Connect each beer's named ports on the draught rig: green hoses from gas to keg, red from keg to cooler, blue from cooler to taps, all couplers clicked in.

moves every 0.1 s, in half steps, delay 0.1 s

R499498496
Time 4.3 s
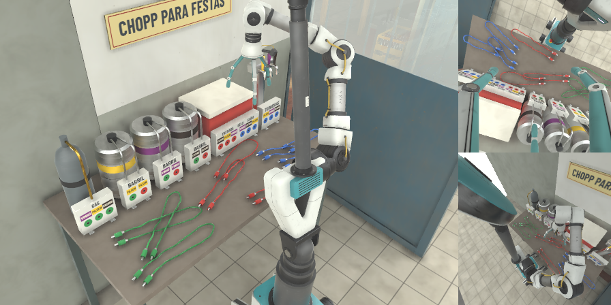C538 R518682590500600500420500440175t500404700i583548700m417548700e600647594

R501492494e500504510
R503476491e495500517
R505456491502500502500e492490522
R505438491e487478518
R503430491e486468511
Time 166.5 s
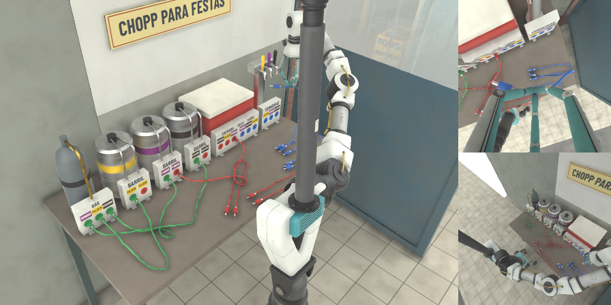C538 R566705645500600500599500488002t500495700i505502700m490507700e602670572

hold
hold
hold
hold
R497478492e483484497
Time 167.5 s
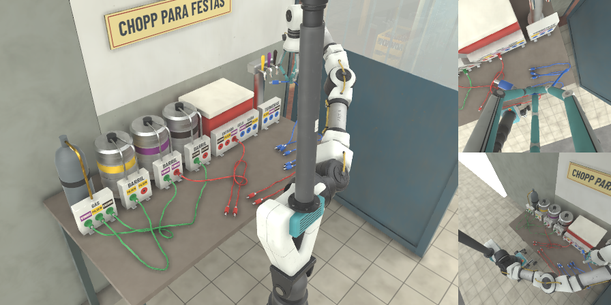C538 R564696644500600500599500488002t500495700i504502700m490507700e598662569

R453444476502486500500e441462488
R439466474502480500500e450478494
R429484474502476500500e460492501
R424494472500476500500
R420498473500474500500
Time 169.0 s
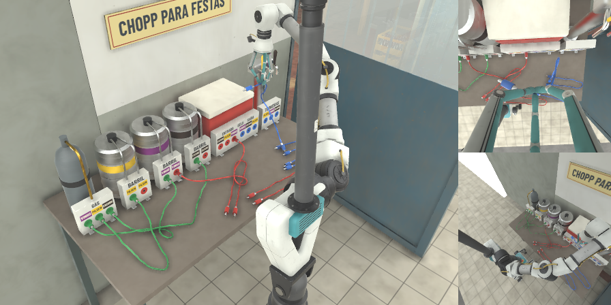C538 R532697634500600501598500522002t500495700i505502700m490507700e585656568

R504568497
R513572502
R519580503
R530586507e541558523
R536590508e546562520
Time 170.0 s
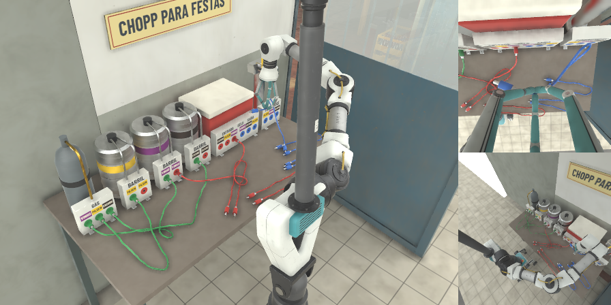C538 R541731638500600500598500522002t500495700i505502700m490507700e602673573

R537594494
R536596486
R531596480
R528596475e542556497
R528596473
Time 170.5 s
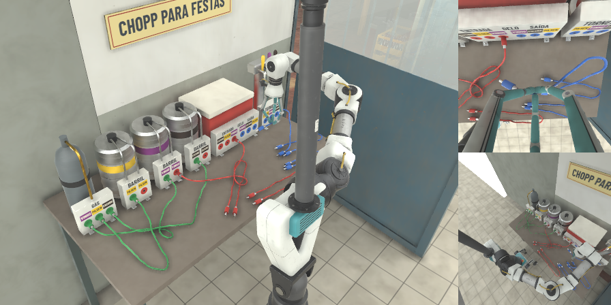C538 R549751637500600500598500522002t500495700i505502700m490507700e612684573

R528592473
R526586473
R522572476
R517558481
R510536486
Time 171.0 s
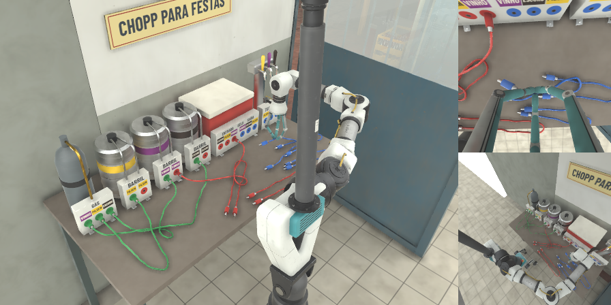C538 R554770632500600500598500522002t500495700i504502700m490507700e620693571

hold
R501504494
hold
hold
hold
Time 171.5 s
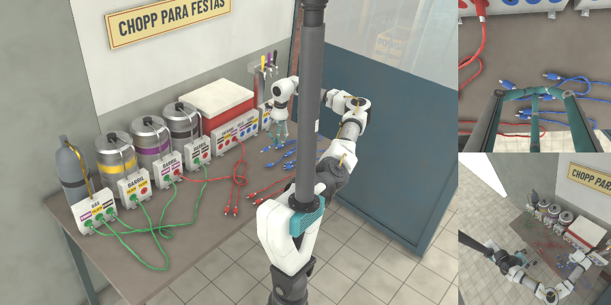C538 R555775631500600500598500522002t500495700i504502700m490507700e622695571

hold
hold
R500494498
hold
hold
hold
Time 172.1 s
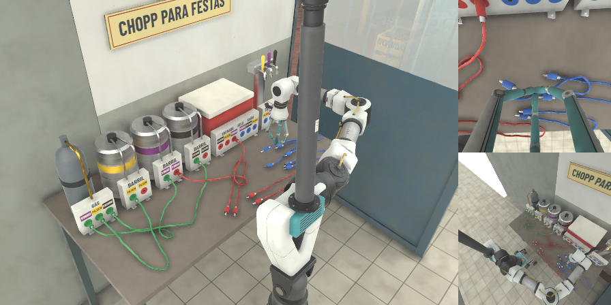C538 R555774631500600500598500522002t500495700i504502700m490507700e622695571

R502498498
hold
hold
hold
hold
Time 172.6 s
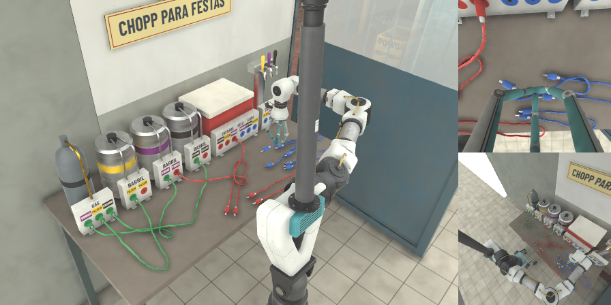C538 R555774631500600500598500522002t500495700i504502700m490507700e622695571

R505502517500496500500
R511508541500494500500
R516516568500490500500
R521522584500488500500
R524522589502486500500
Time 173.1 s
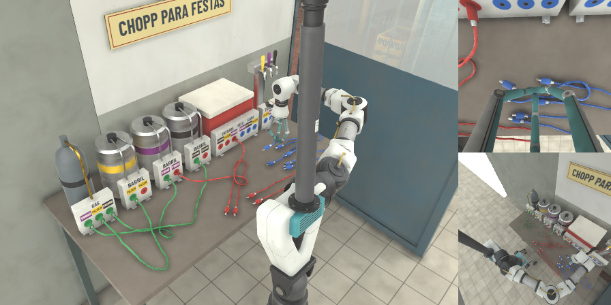C538 R557776638500600500597500526002t500495700i504502700m490507700e619695572

R524524591502486500500
R522526583502488500500
R520532572502490500500
R515536554
R513538540502496500500
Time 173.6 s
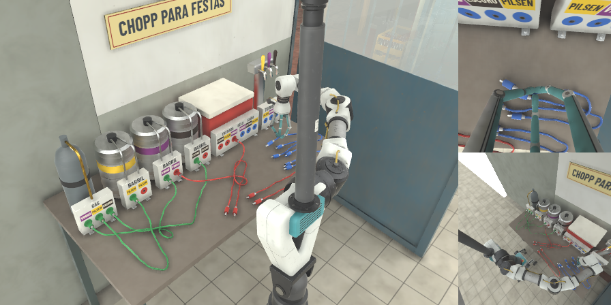C538 R562782656500600499594500534002t500495700i504502700m490507700e606697577

R509540527
R507540517502498500500
R505528507
R504514501
hold
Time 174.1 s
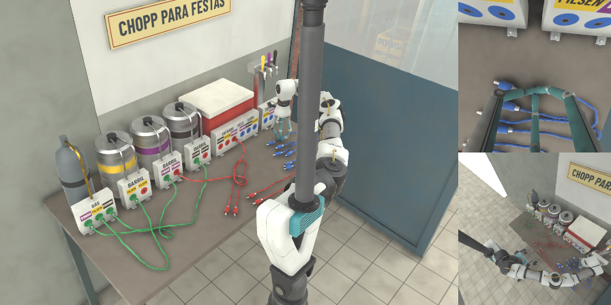C538 R564790662500600500594500535002t500495700i504502700m490507700e599702579

hold
hold
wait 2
R501496494
hold
hold
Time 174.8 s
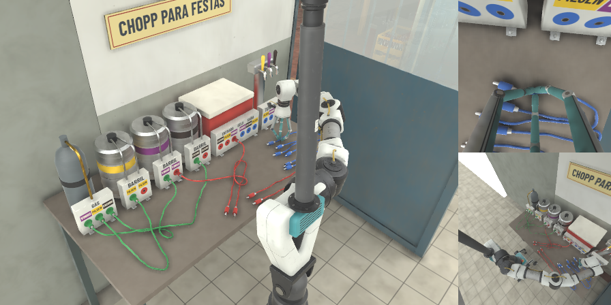C538 R564791662500600500594500535002t500495700i504502700m490507700e599702579

hold
hold
Rt500516493
Rt500508496i489494494m513491494
Rt500493498i504503498m500499497
Rt500483500i515509500m491504500
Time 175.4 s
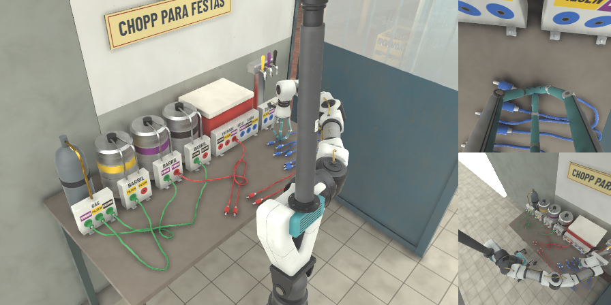C538 R564791661500600500594500535002t500495700i504502700m490507700e600702579

Rt500482500i517511501m490506500
Rt500487501i513508501m491506501
Rt500496500i504503500m497502500
Rt500501500
Rt500501500
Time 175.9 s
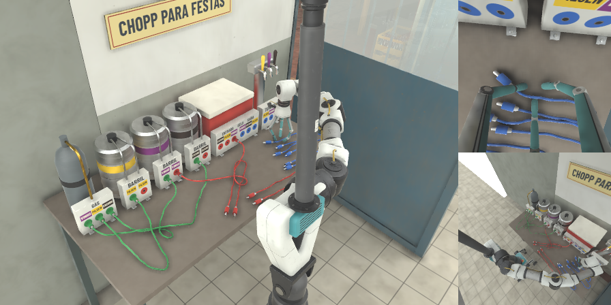C538 R564791661500600500594500535036t500475699i521512699m479512699e600702579

R499496494t500501500i499499500
hold
R499492494
R501484496
R501462496
R501440492498500502500e494478501
